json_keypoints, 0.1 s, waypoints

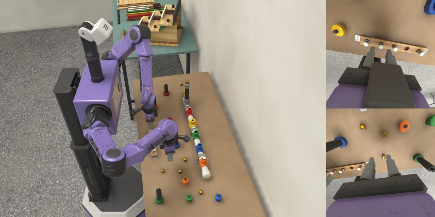R 401 -244 925, 1 0 -100, 15 -99 0, 34. L 287 15 877, -1 0 -100, 15 -99 0, 34. Base. Camera 435 -1176 2146, -4 72 -69, 100 2 -4
{"right": {"points": [399.5, -244.7, 1045.5, 396.9, -217.8, 925.5, 405.1, -271.0, 925.5]}, "left": {"points": [287.7, 14.4, 997.3, 291.1, -12.1, 877.2, 283.0, 41.2, 877.4]}, "base": [0.0, 0.0, 0.000]}

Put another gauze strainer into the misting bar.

{"right": {"points": [360.9, -245.5, 1032.8, 357.2, -218.8, 912.8, 365.4, -272.0, 912.8]}, "left": {"points": [287.7, 14.6, 994.7, 291.2, -12.2, 874.7, 283.2, 41.1, 874.7]}, "base": [0.0, 0.0, -0.001]}
